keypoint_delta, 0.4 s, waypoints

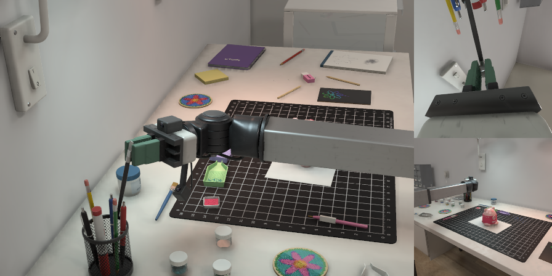R -146 504 931, -75 -14 -64, 65 -4 -76, 11. Camera 721, -2 46 89, 100 4 0

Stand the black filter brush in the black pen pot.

R491544490504499497497500505
